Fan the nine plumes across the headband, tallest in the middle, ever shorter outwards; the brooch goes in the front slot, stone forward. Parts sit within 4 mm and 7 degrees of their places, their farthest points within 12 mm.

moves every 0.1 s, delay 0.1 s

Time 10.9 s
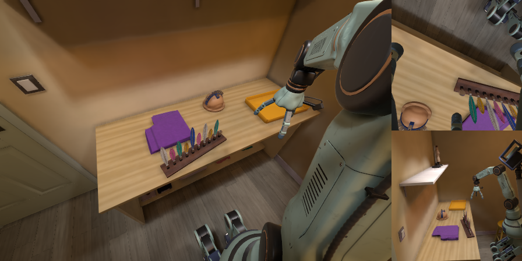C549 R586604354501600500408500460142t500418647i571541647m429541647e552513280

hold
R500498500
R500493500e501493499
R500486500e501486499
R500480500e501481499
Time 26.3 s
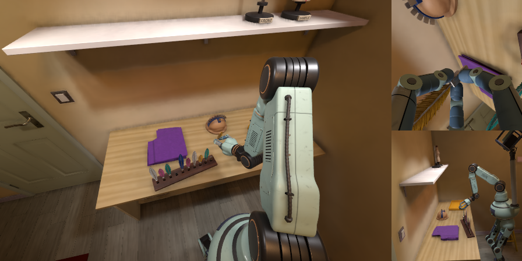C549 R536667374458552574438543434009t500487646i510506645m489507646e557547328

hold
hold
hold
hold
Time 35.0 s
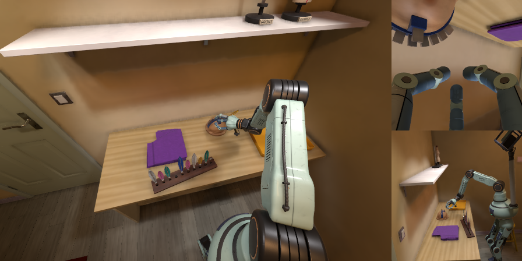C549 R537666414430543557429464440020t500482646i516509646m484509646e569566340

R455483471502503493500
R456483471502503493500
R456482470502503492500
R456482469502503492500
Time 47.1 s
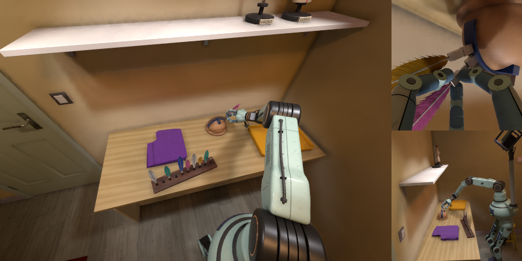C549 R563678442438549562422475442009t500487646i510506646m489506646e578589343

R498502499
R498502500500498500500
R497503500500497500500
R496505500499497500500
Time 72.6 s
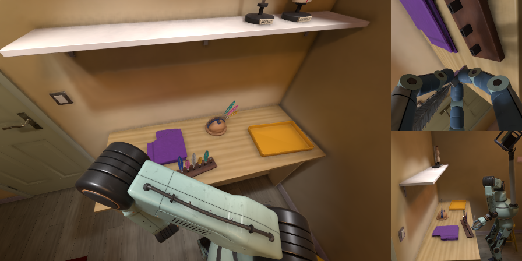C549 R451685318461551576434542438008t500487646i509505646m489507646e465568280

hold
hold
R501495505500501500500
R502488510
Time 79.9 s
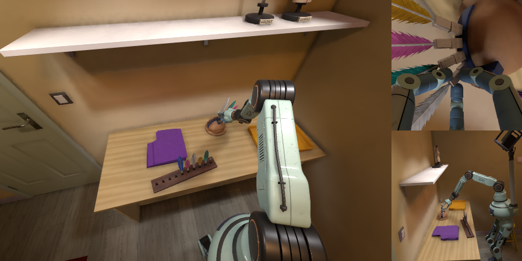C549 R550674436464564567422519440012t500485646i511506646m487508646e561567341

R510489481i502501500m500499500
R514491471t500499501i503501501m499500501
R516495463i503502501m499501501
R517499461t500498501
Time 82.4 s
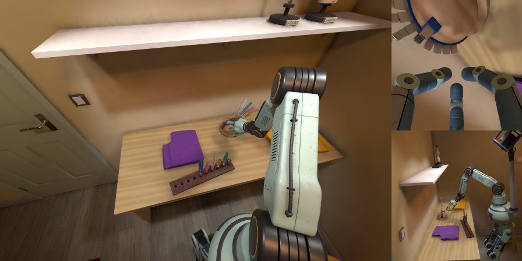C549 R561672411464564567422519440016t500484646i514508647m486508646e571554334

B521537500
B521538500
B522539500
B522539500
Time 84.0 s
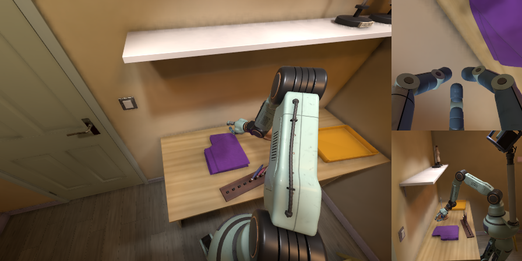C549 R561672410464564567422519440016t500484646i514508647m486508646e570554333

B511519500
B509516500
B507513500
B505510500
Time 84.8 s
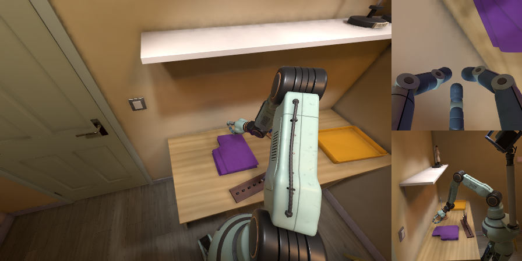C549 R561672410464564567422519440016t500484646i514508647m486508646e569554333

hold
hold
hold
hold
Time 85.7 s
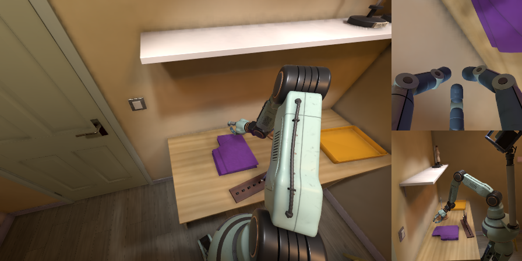C549 R563671408464564567422519440019t500482646i515509647m485509646e570552332

R526481463500499498500
R528480460500499498500
R528480459500498498500
R528480459500498498500
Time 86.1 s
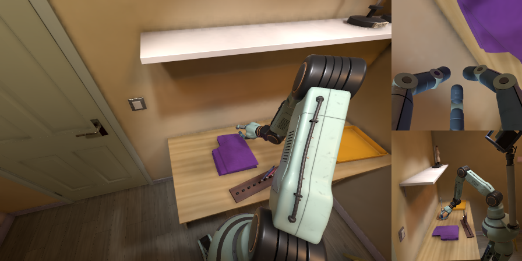C549 R574663393465565567424522439020t500482646i516509647m484510646e576542323

R528480459500499498500
R528481458501499498500
R528482457501499498500
R527483458501499498500
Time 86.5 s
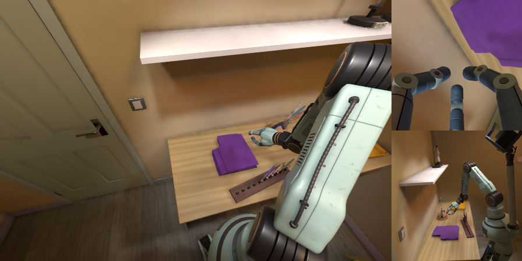C549 R586654374466566567426525438020t500482646i516509647m484510646e583533311

R528483456501499497500
R527484456501500497500
R526487455501500497500
R526491455501499497500
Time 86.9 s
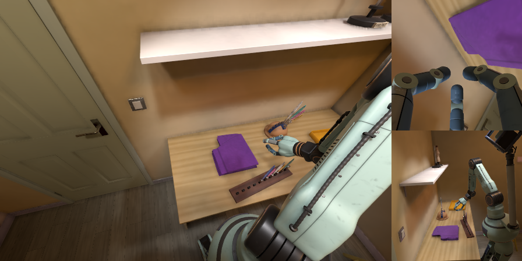C549 R597647355468566568427529438020t500482646i516509647m484510646e588526297

R526498454501499497500
R524506454501499497500
R518519456501499498500
R510531462501499498500
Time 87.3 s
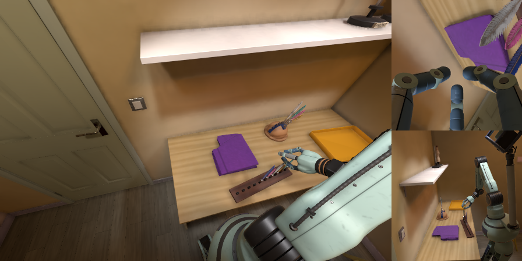C549 R608646335471566569429534438020t500482646i516509647m484510646e595524285

R502542468501498498500
R494546475
R488549480499498499500
R485548485499498499500
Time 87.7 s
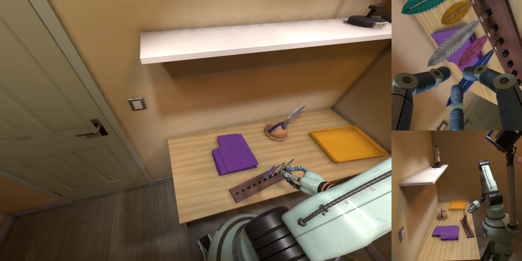C549 R609663321470565570431536437020t500482646i516509647m484510646e613537282

R483546487499498499500
R484542491
R485537502499499499500
R486532512
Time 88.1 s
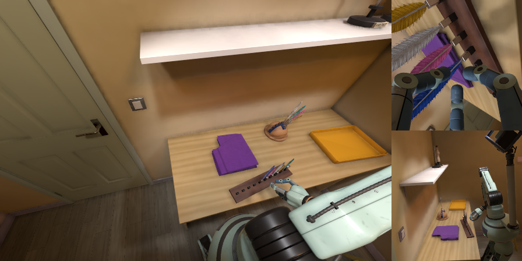C549 R602683315469566569433536435020t500482646i516509647m484510646e627556283

R489524515
R493514512
R497507507
hold
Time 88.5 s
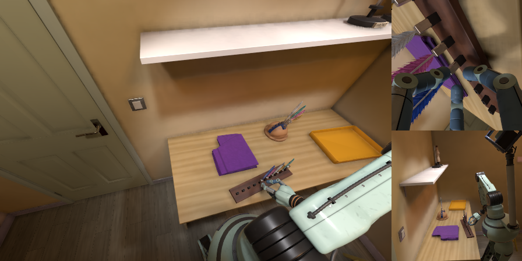C549 R598693321469566568434536434020t500482646i516509647m484510646e629567292

hold
hold
R498502505499500498500
R496505510498500496500
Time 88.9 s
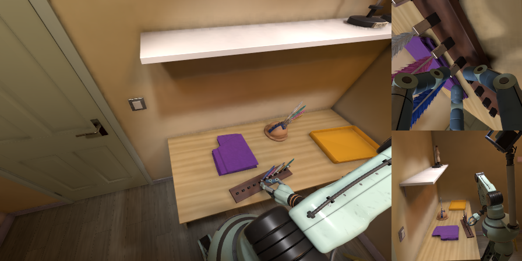C549 R597694322469566568434536435020t500482646i516509647m484510646e628568293

R495506512
R496506510
R498503505
hold
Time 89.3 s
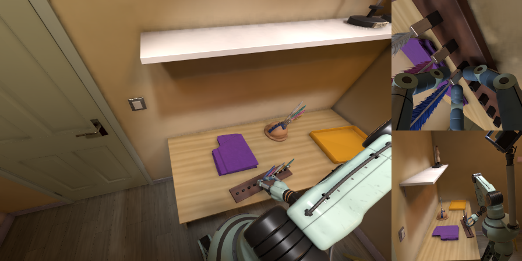C549 R596696326471568567435537434020t500482646i516509647m484510646e625569300

R500500500
Rt500505500i496497500m503498500
hold
Rt500505500i495497500m503498500
Rt500505500i495497500m504497500
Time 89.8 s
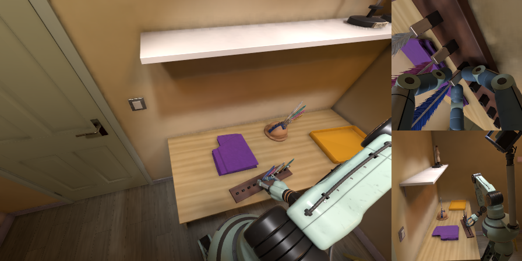C549 R596696326471568567435537434014t500485647i513507647m486509646e625569300

Rt500499500i495498500m499500500
Rt500499500i495497500m499500500
Rt500505498i496498498m504497498
Rt500509497i492496495m509495496
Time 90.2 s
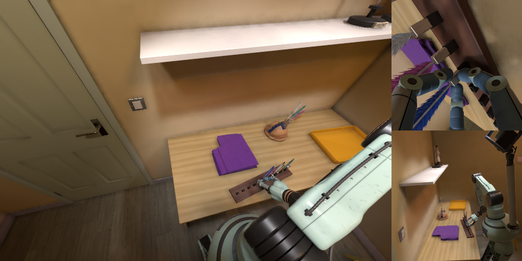C549 R596696326471568567435537434012t500485647i509505648m486508647e625569300

Rt500508497m509494496
Rt500507496i491495494m509494495
Rt500508496i490494493m510493495
hold
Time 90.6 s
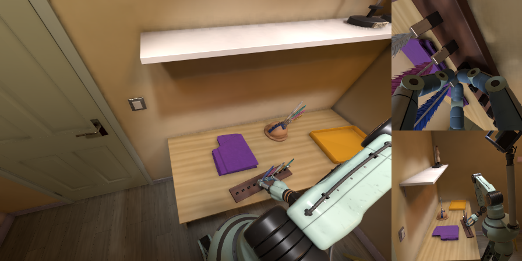C549 R596696326471568567435537434008t500488647i508505647m488508646e625569300

hold
R500499500498500499500t500509496i489494493m511493494
R500498500497500498500
R499496500497499499500
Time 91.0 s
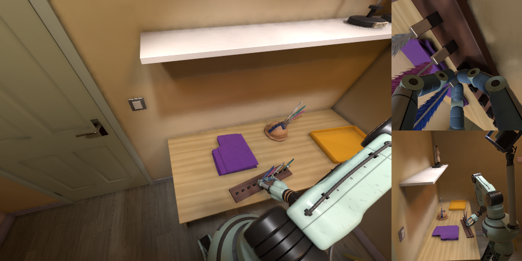C549 R596696326472569566435537434007t500488646i508505647m488508646e625569301

R500495499498499499500i489493493
R501494498501498501500m511492494
R501494498505497503500t500510495i488493492
R502493497507497503500m512492493
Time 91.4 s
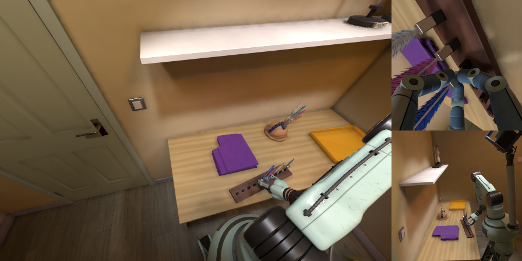C549 R596694326471571565437537432007t500488646i508505647m489508646e623565301

R503492496507498503500
R504487492504499502500i488492492m512491493
R505483488502499501500
R505484488i487492491
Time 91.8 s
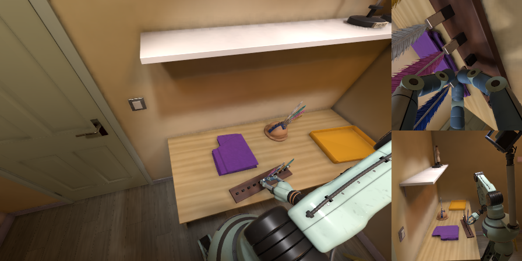C549 R597690324466564569437540433007t500488646i508505647m489508646e627565294

R504488490t500511495m513491492
R502493494
hold
hold
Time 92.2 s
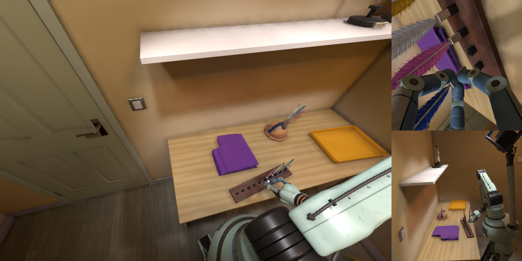C549 R599685320466563570438540433007t500489646i508505647m489508646e627560288

hold
R506499503
R515498505
R527496509501501500500
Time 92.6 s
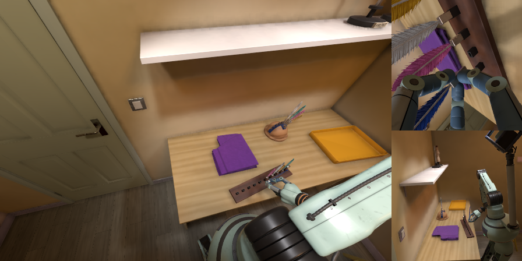C549 R600684320466563569438540433007t500489646i508505647m489508646e627559288

R537494512501502500500
R544492514
R547491516500502500500
R549491518
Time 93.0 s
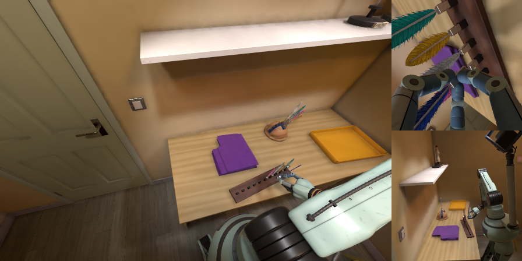C549 R617682326467563571436540434007t500489646i508505647m489508646e626557287

R548491519501502500500
R548491522501502500500
R545491525500503499500
R540490531
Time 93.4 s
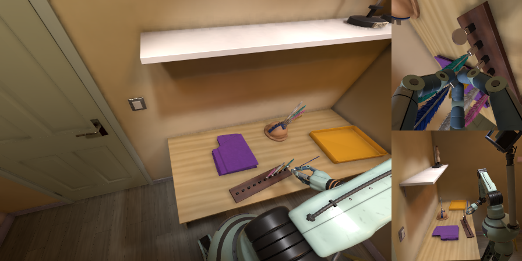C549 R638677334469562572435541436007t500489646i508505647m489508646e626557287

R535489537500502500500
R527489543500503500500
R520490546499503500500
R514491550499503500500
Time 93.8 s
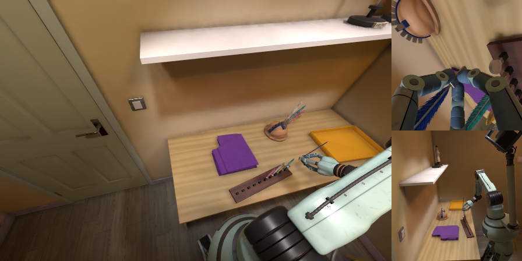C549 R652673351471563572432540438007t500489646i508505647m489508646e625560292

R510492550t501511494i488491491m512490492
R508491552500503500500t501511494
R507491552500503500500t501511494
R505491551500503499500t501511495
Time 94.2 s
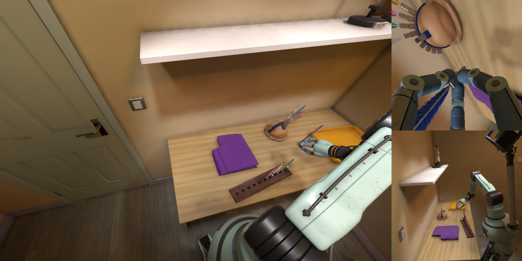C549 R657669373474564572430539440007t500489646i508505647m489508646e622564302

R503492552500503499500t501511495m512490493
R503492553500503499500t501511495
R502492551500503499500t501511495i487492492
R501493549500504499500t501511494
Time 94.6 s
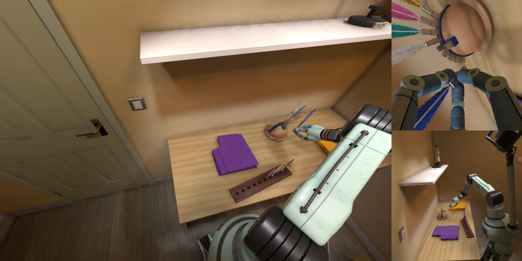C549 R659665396477564573428539442007t500489646i508505647m489508646e618569311

R498496545t501511494
R495502543501502499500t501511494
R492508538t501511494
R493512526500501500500t501511494
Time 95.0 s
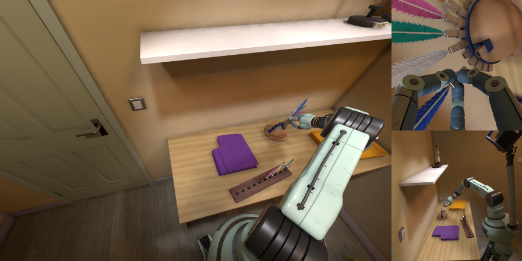C549 R657664416480564574427540445006t500489646i508505647m489508646e614579319

R495512514t501511494
R498508505t502511494
Rt502511494i487493491
Rt502511494
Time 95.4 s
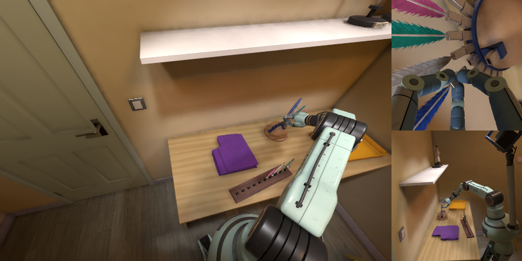C549 R656668421480564574426540445006t500489646i508505647m489508646e613586323

R500500500t502511495m511489493
Rt502511495i488493492
R499501501499501499500t502511495
R499502501497503498500t502511494
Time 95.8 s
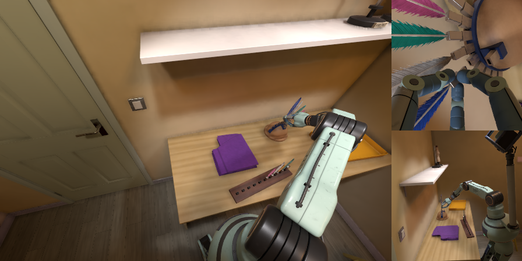C549 R656668421481564574426540446006t500489646i508505647m489508646e613586323

R498503502496503498500t502511494i487493491
R498503502496503498500t502511494
R499503502t502511495
R500504501498500499500t502511495i488493492
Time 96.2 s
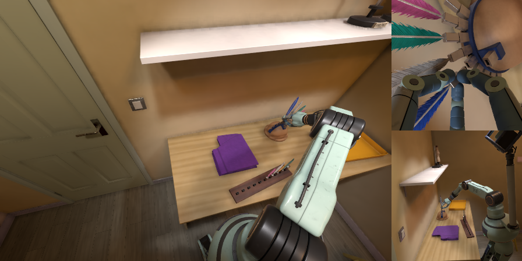C549 R655669422485569571425540447006t500489646i507505647m489508646e611584324

R500505500t502511494
R500503500499499500500t502511494
R500502500499499500500t502511494
R500503501498499499500t502511495
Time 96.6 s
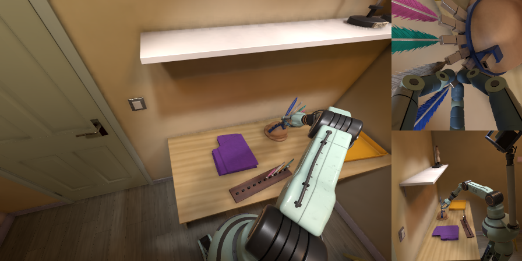C549 R655670422485570570426539445006t500489646i508505647m489508646e610586324

R500505501498498499500t502511494
R500505501498498499500t502511494
R500506500498499499500t502511494
R500505501498499500500t502511494
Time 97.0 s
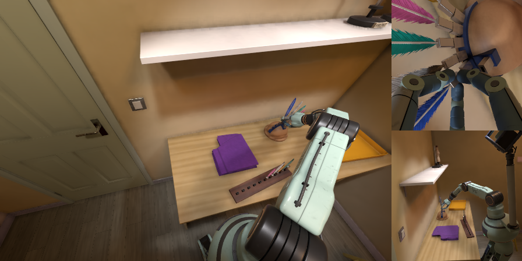C549 R655672422485572567428538442006t500489646i507505647m488508646e611588325

Rt502511495
Rt502511495
Rt502511495
Rt502511494
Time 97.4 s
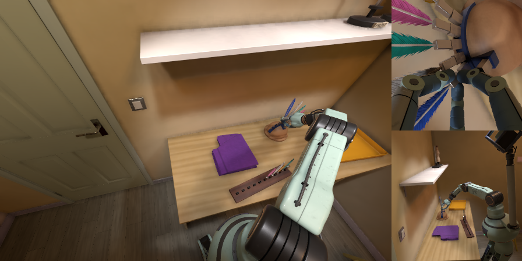C549 R655673423484573566428537441006t500489646i507505647m489508646e611590325

Rt501508496i491495494m509492495
Rt500503498i497498498m503497498
Rt500499500i501501500m499500500
Rt500497500i503502500m497501500
Rt500497500i503502500m497501500
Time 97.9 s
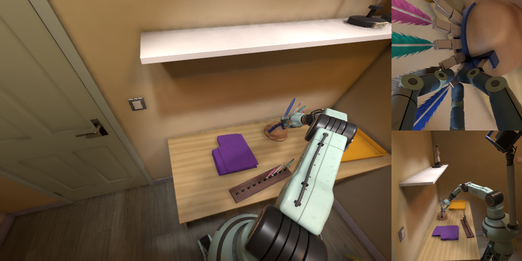C549 R655673423484573566428537441009t500487647i508505646m487509646e611590325

Ri503502500m498501500
Rt500498500
Rm502499500
Rt500498501i502501501m502499500
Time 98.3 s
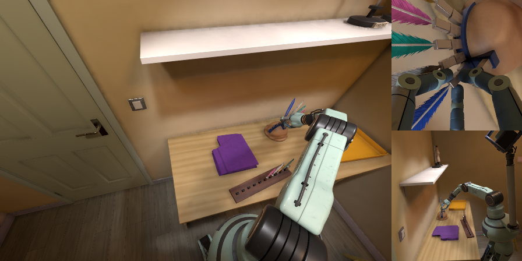C549 R655673423484573566428537441013t500486646i510506646m485510646e611590325

R500499499t500497501i503502501
R500498499
hold
Ri500500501
Ri499500500
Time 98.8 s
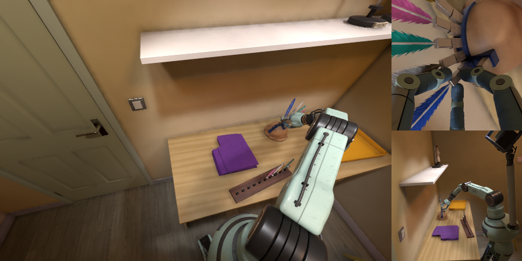C549 R655673422484573566428537441014t500484646i512507647m487509646e611589325

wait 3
R501496500
R501493499
R501491499
R500492499t500501500i502501500
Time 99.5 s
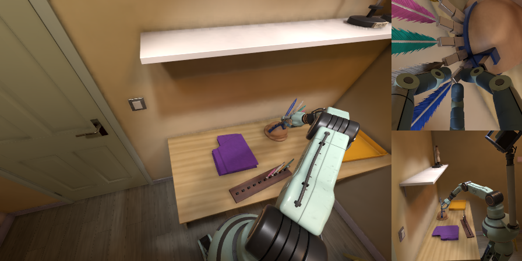C549 R655671422484573566428537441015t500483647i511507647m487509646e611588325

R500495500i503501500m499500500
hold
Rm499499500
Rt500505500i496497500m504497500
Rm504497500
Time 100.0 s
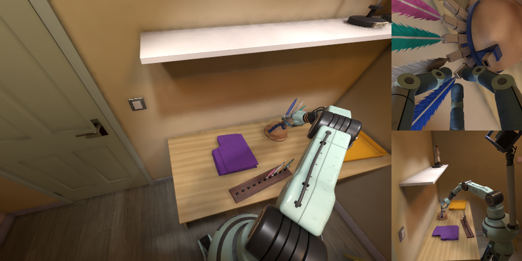C549 R656669422484573566428537441016t500484647i514508647m486509646e610586325

Rt500505500i495497500m504497500
Rt500501500i495497500m500499500
Ri495497500
Rt500499499i495497499m500500499
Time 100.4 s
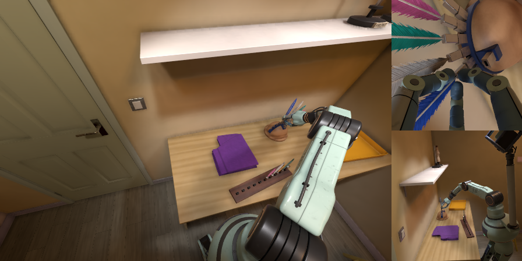C549 R655669422484573566428537441007t500488647i509505647m489507647e610586325

Rt500504499i497498498m505497498
Rt500508497i494497495m510494495
hold
Ri495497497
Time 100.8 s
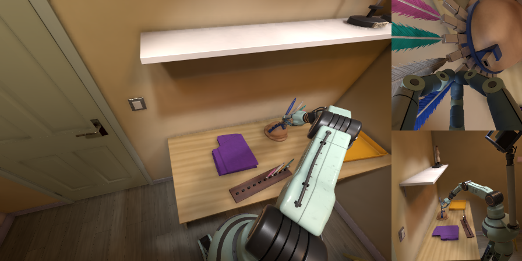C549 R655669422484573566428537441001t500490646i505503645m491506646e610586325

hold
Rt500503501i499499502m502498502
Rm502498501
Rt500505500m503497500
Rt500505498i495497497m504496497
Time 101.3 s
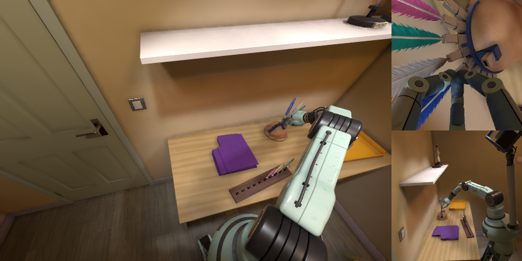C549 R656669422484573566428538441000t500492648i506504648m493505648e611586325

Rt500510494i488493492m511492493
R499503501t500515492i482489488m517489489
R499505500t500515491i482489487m518488488
R500506500t500513493i484490489m516490490
R501507500t500508496i489493494m510494494
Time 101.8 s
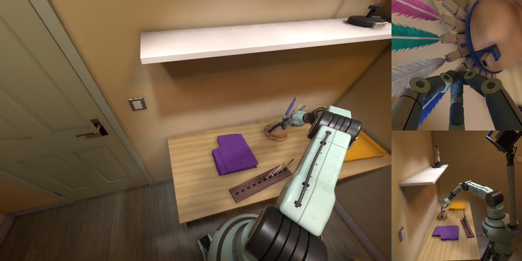C549 R656669422484573567428538441000t500494647i505503647m494504647e611586325

R500501501t500506497i491494495m508495496
hold
Rt500507496m509495495
hold
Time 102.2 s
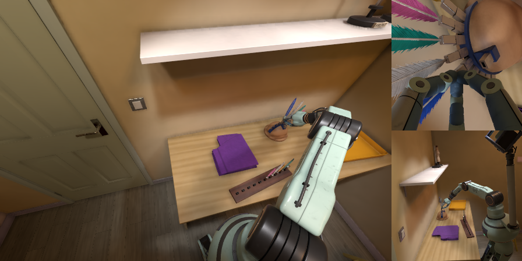C549 R656670422484573566428537441000t500493647i505504648m493504647e611586325

Rt500508496
Rt500507496
hold
R500500500
R501497497t500507497
R503494490t500505497i493495495m507496496
R506492482t500498499i501500498m500500498
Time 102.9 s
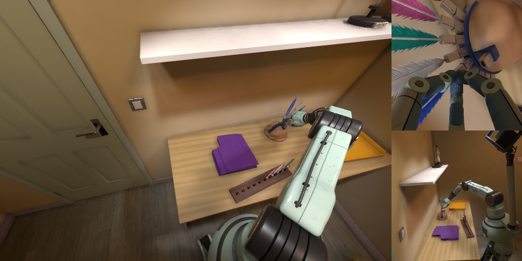C549 R656669421484573566428537441000t500493647i505503648m493504647e611586324

R507493473t500491499i509505499m493504499
R506496465500499501500t500490500i510506500m491506500
R504501457501497502500i509505500
R501506452501496502500
